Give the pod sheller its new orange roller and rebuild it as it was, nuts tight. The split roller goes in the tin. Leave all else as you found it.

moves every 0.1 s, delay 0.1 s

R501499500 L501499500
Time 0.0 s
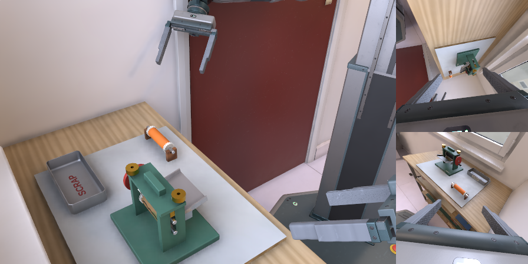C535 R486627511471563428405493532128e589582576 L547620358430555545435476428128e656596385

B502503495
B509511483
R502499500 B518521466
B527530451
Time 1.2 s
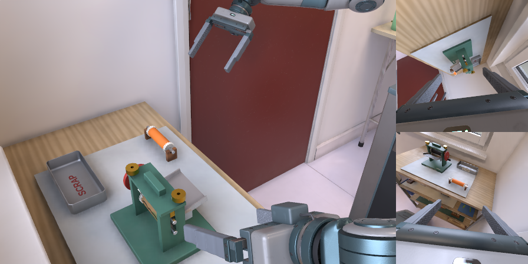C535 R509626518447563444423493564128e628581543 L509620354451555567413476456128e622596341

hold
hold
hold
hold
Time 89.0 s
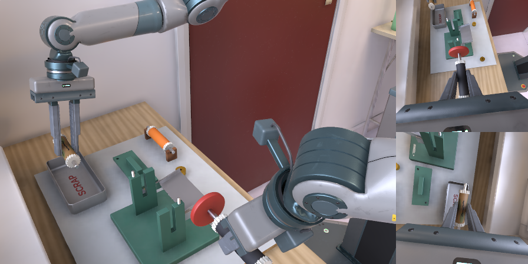C535 R423643425492595469419476447027e503570486 L514622346472587540583500556027e611543291

R500531500499500503500
R502518499
hold
hold
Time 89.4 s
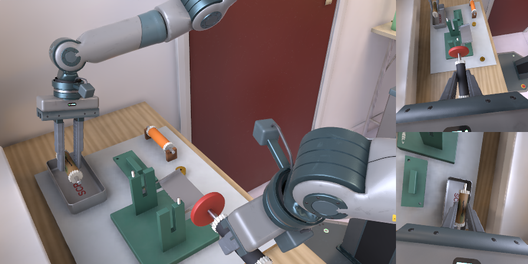C535 R422652425490594468419474447027e504571484 L514622346472587540583500556027e611543291

R502499501
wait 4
R502497500
hold
hold
hold
R503506502499500501500
R503514503499499501500
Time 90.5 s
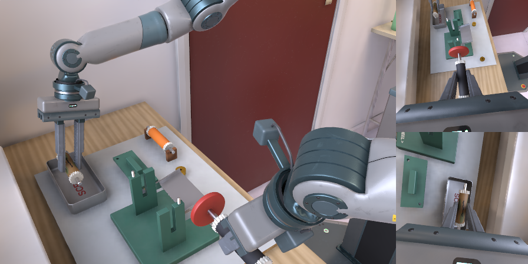C535 R423652425490594469419474447027e505572484 L514622346472587540583500556027e611543291

R503523503
R502526502
R502524501
R502518500
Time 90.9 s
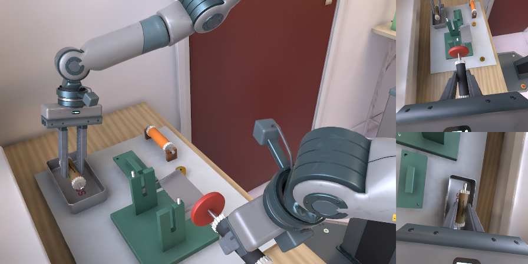C535 R423658426490594468420473447027e505572482 L514622346472587540583500556027e611543291

R502510500
hold
hold
hold
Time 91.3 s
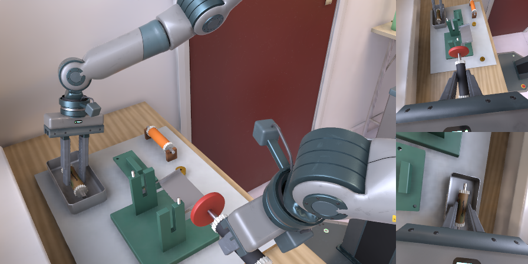C535 R423663426490594468420473447027e505572479 L514622346472587540583500556027e611543291

hold
R502498501500500500510
R502498500500500500507
hold
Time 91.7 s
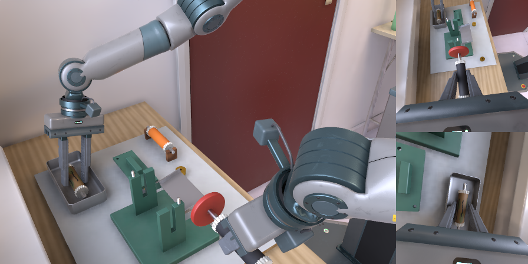C535 R423664426490594468420473447036e505572479 L514622346472587540583500556027e611543291

hold
R501494501
R501485501
R502472502e498498515
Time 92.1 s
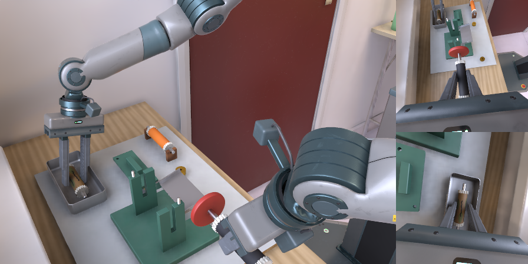C535 R423662426490594468420473447034e505572479 L514622346472587540583500556027e611543291

R502459501e498498522
R506453505500500500508e500499530
R513454509499500501500e505504535
R524464517499500502500e514510544
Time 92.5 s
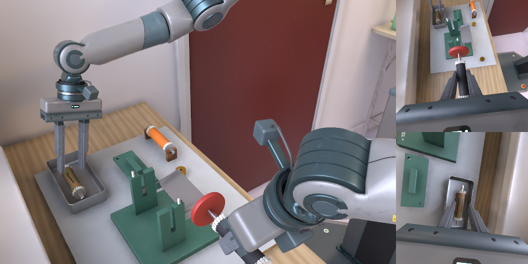C535 R424649427489594468420472447042e506573489 L514622346472587540583500556027e611543291

R534475525498500503500e524515554
R544486532497499504500
R551493538496499504500
R555497540496499505500
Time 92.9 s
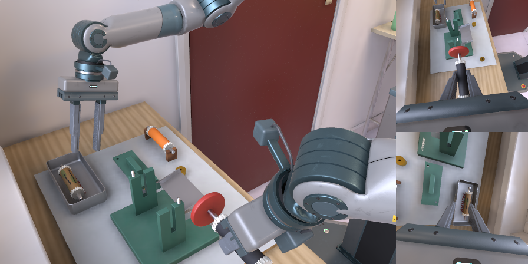C535 R434643434486593466421469447042e512577503 L514622346472587541583500556027e611543291

R557498542496500505500
R558499542496500505500
R558499542496500505500
R557499541496499505500
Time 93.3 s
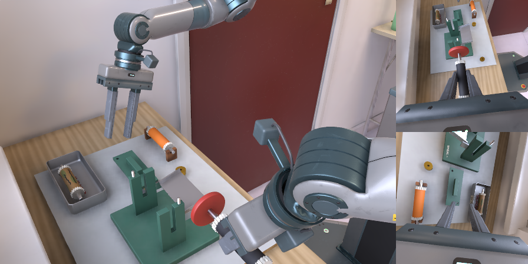C535 R451643447480591463423462449042e527581525 L514622346472587540583500556027e610543291

R555499540496499505500e548489559
R549503535497499505500
R540510528497499504500
R528516519497500504500
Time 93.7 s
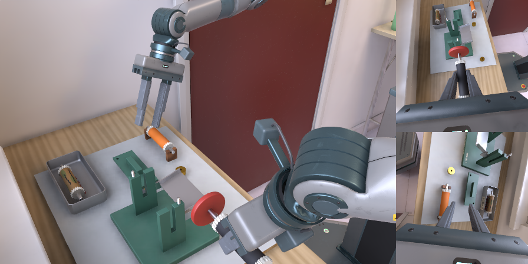C535 R469644460475587459426455450042e547578548 L514622347472587540583500556027e610544291

R516519511498500503500
R509517505
R504511502
hold
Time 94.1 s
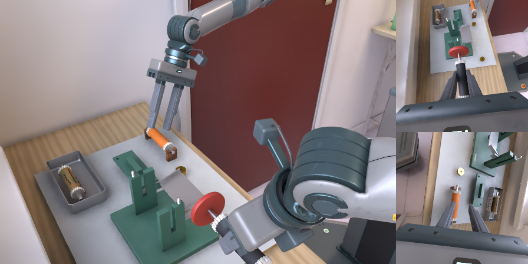C535 R473649463472586457428452451042e552578550 L514622346472587540583500556027e610544291

hold
hold
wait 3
R500499499
hold
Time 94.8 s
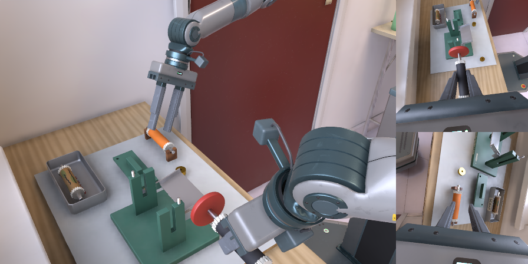C535 R473650463472586457428452450042e553579550 L514622346472587540583500556027e610544291

hold
hold
hold
R501506502500500500497
R501514503500501500497
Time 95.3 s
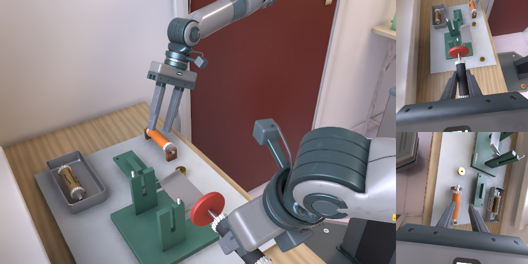C535 R473651463472586457428452450042e553579550 L514622346472587540583500556027e610544291

R501523503
R501526501
R501523501
R501518499
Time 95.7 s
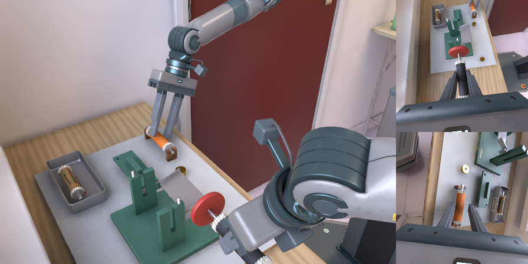C535 R473658464472586457427452451039e554581548 L514622346472587540583500556027e610543291

R501511500
hold
hold
hold
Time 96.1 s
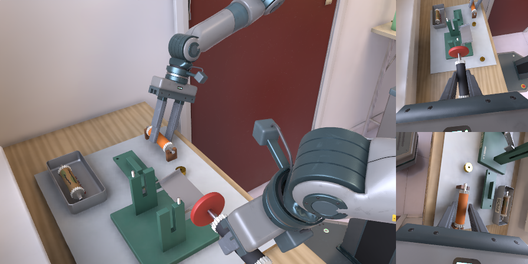C535 R473661463472586457427452451039e555583546 L514622346472587540583500556027e610544291

R501499500500500501461
hold
R502499500500500500500
hold
R502497500
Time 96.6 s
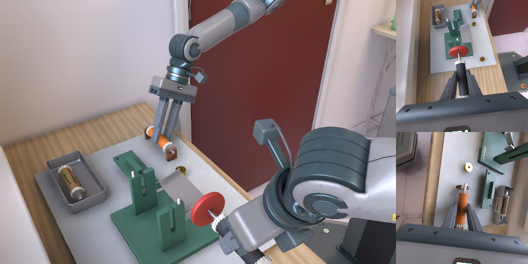C535 R473661463472586457427452451027e555583546 L514622346472587540583500556027e610544291

R502490500
R502481500
R501473501
R501473501
R501480500
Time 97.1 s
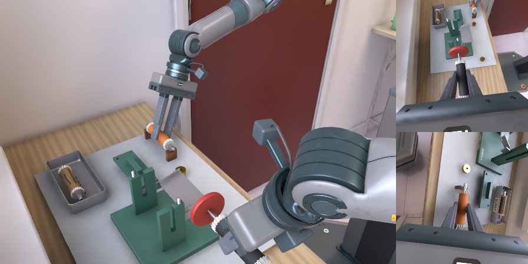C535 R473656464472586457427452451027e554581549 L514622346472587540583500556027e610543291

R501488499
hold
hold
hold
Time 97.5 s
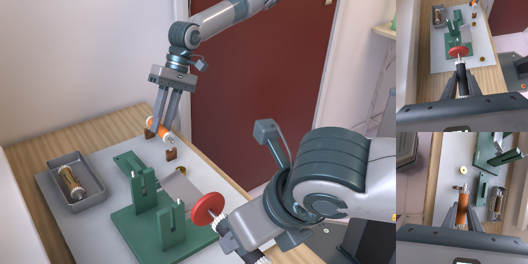C535 R473653463472586457427452451027e554580549 L514622346472587540583500556027e610544291

hold
R501489501500500499500
R502479501501500498500
R502463500502500496500
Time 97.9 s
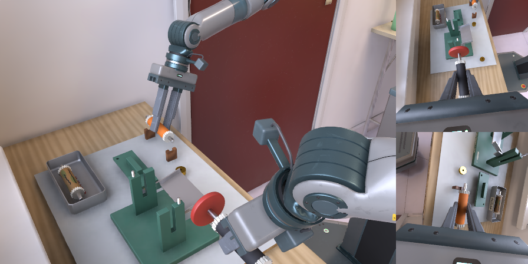C535 R473651464473586457427453451027e553579550 L514622346472587540583500556027e610544291

R503450498504500494500e474481507
R504442490505500492500e464481500
R505441479506500491500e456485489
R506449464507499490500e452497470
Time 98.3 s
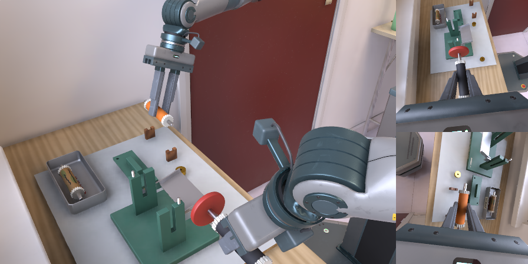C535 R474637462478589461424459450027e547575552 L514622346472587540583500556027e610543291

R506460451507499490500e451507452
R506475440506499490500e454516437
R506486433506500491500e458520427
R506493429505500491500
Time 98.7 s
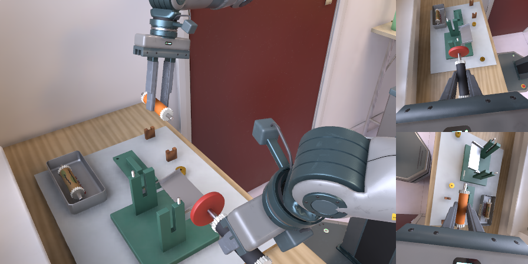C535 R475625447489594468420472447027e533575540 L513622346472587540583500556027e610543291

R507495427505500492500
R507496427505500492500
R507497428505500492500
R506497428505500492500
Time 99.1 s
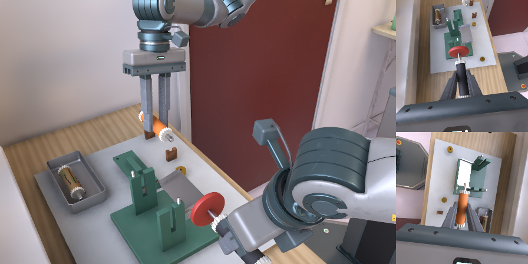C535 R477625421499597474418485445027e520582509 L514622346472587540583500556027e610543291

R506498428505500492500
R506498431505499493500
R506499437505499494500
R505505450504500495500
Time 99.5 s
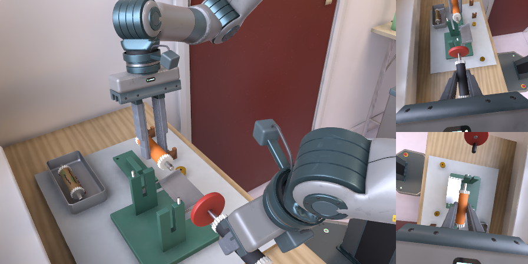C535 R478625401507598479417494444027e515582489 L514622346472587540583500556027e610543291

R504513464
R503519479501500498500
R502520490
R501515497
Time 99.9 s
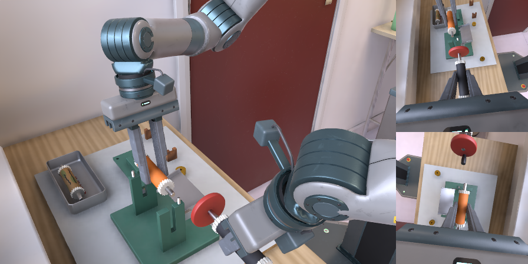C535 R479630389511598483417500444027e514581473 L514622346472587540583500556027e611543291

hold
hold
hold
hold
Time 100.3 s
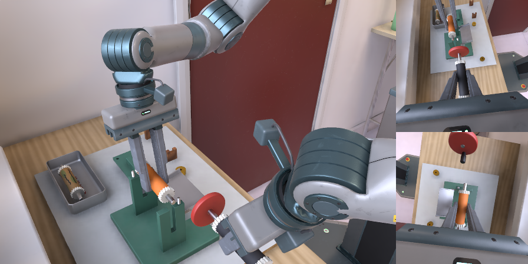C535 R479632389511598482417500444027e515581473 L514622346472587540583500556027e611543291

hold
hold
hold
R501498502
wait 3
R501499501
R501501500
R501503500
R501504500500500499500
R501505501
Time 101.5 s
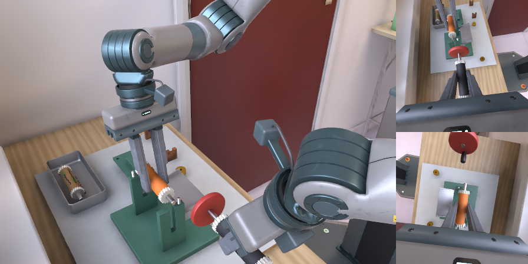C535 R479633389511598482417500444027e515582473 L514622346472587540583500556027e610543291

R501505501
R501505501
R501506501
R501506501
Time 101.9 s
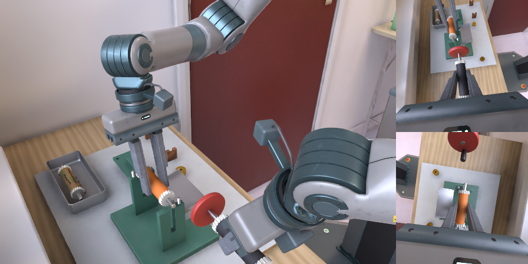C535 R479635389512598482417500444027e515582473 L514622346472587540583500556027e610543291

R501506500
R501506500
R501506500
R501506501e499499500
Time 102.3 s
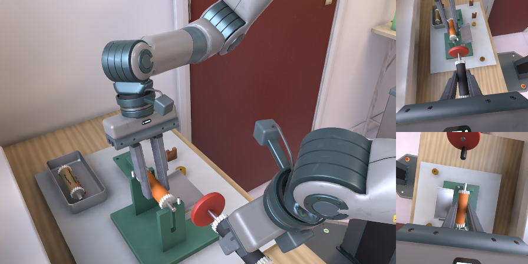C535 R479638389512598482417500444027e516582472 L514622346472587540583500556027e610543291

R500505501
R500505501
R500505501
R501506501
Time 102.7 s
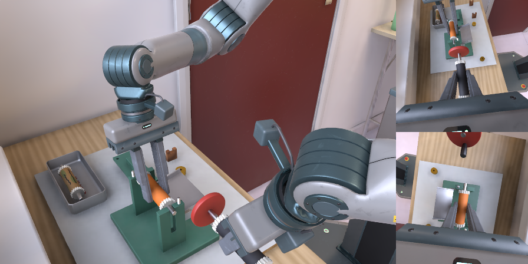C535 R479640389512598482417501444027e516583473 L514622346472587540583500556027e611543291

R501506501
R501506501
R501506501
R501506500
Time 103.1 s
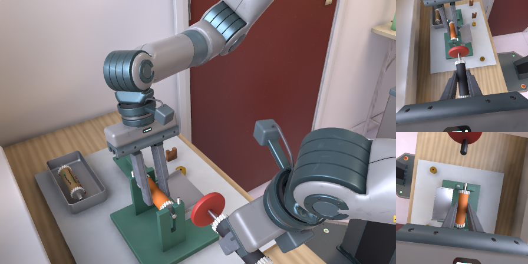C535 R479642389512598482417500444027e517583473 L514622346472587540583500556027e610543291

R501506500
R501506501
R501506501
R501506501
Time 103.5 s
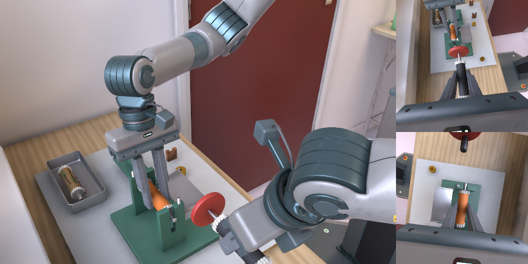C535 R479644389512598482417500444027e517583472 L514622346472587540583500556027e610543291

R501506501
R500506501
R500506501
R500506501
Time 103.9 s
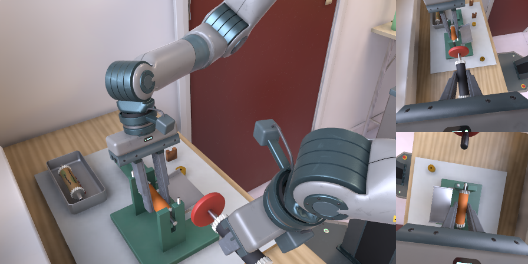C535 R479647389512598482417500444027e518584472 L514622346472587540583500556027e610543291

R501506501
R501506501
R501506501
R501505501
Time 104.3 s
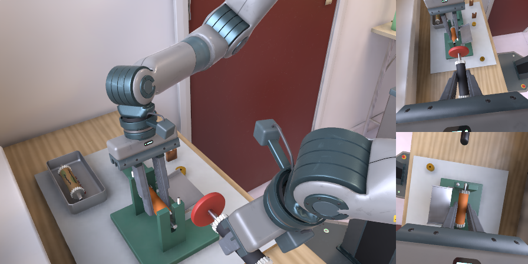C535 R479649389512598482417500444027e518584472 L514622346472587540583500556027e610543291

R501505501
R501505500
R501506500
R500505500
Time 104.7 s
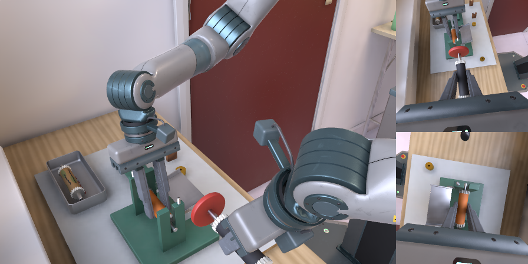C535 R479652389512598482417500444027e519585471 L514622346472587540583500556027e610543291

R500503501
R500501501
R501501501499500500500
hold
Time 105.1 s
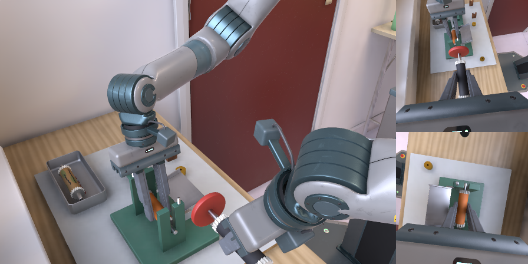C535 R479653389512598483417500444027e519585471 L514622346472587540583500556027e610543291

hold
R500499501500500500500
hold
hold
hold
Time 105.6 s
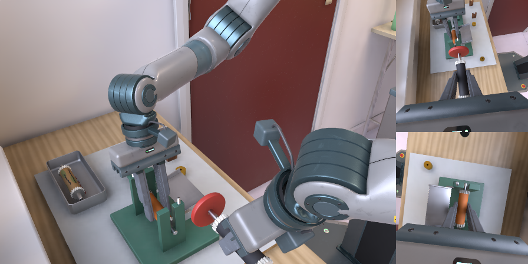C535 R479653389512598483417500444027e519585471 L514622346472587540583500556027e610543291

R501498501
hold
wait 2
R501498501500500500510
R501499501
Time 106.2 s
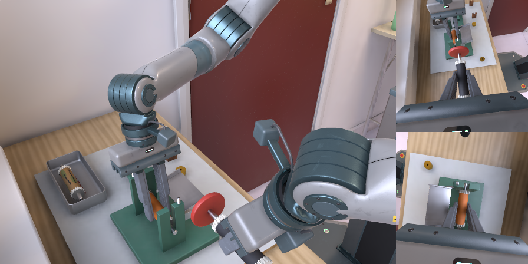C535 R479653389512598483417500444027e519585471 L514622346472587540583500556027e610543291

hold
hold
hold
R501494500499500500500
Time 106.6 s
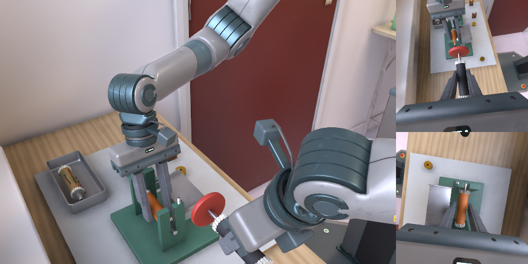C535 R479653389512598483417500444037e519585471 L514622346472587540583500556027e610543291

R501486500
R501471501
R501456501
R500445501
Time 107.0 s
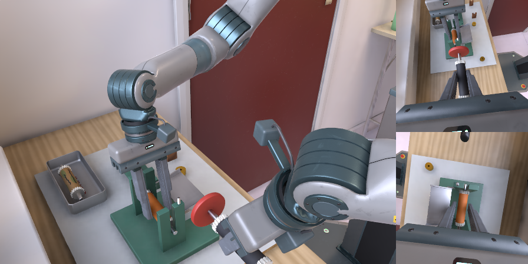C535 R479650389512598482417500444037e519585472 L514622346472587540583500556027e610543291

R500440502500500500503
R498445507499500499500 L497498505
R496455514 L491498512
R490470526498500498500e487490520 L482498524
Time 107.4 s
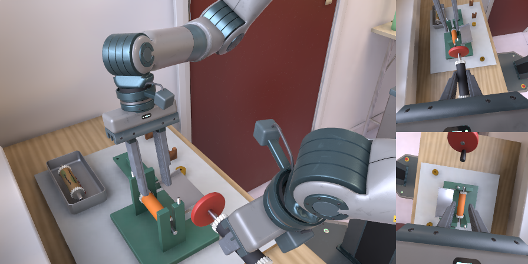C535 R478630390512598482417499445040e514581474 L513622347472587541583500556027e609544291

R484483540496500497500 L473498536
R479492552495500496500 L465499546
R476497560494500495500 L459499553
R474498563494499495500 L457498557e447506539
